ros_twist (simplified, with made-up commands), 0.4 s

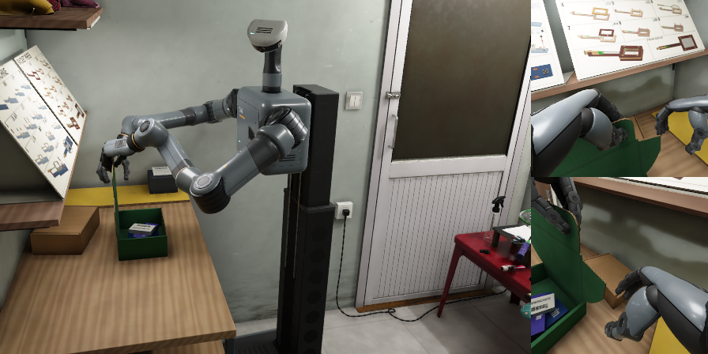R 536 -300 169, -8 38 -92, 98 21 0, 53, tips 16 12 124, 27 81 125, 6 82 124, -16 82 121. L 550 -163 270, 10 -51 -85, -97 15 -21, 0, tips 17 -39 123, 24 -54 125, 6 -52 124, -13 -49 120. Base. Camera 639 1490 807, -34 -88 -34, -94 35 4

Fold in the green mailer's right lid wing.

right_twist: {linear: {x: 0.134, y: 0.067, z: 0.011}, angular: {x: 0.35, y: 0.05, z: -0.20}}
right_gripper: {position: 0.054}
right_thumb: {thumb_x: 0.000, thumb_y: 0.000, thumb_z: 0.000}
right_index: {index_x: 0.000, index_y: 0.000, index_z: 0.000}
right_middle: {middle_x: 0.000, middle_y: 0.000, middle_z: 0.000}
right_ring: {ring_x: 0.000, ring_y: 0.000, ring_z: 0.000}
left_twist: {linear: {x: 0.000, y: 0.000, z: -0.011}, angular: {x: 0.00, y: 0.00, z: -0.02}}
left_gripper: {position: 0.000}
left_thumb: {thumb_x: 0.000, thumb_y: 0.000, thumb_z: 0.000}
left_index: {index_x: 0.000, index_y: 0.000, index_z: 0.000}
left_middle: {middle_x: 0.000, middle_y: 0.000, middle_z: 0.000}
left_ring: {ring_x: 0.000, ring_y: 0.000, ring_z: 0.000}
cmd_vel: {linear: {x: 0.000, y: 0.000}, angular: {z: 0.000}}
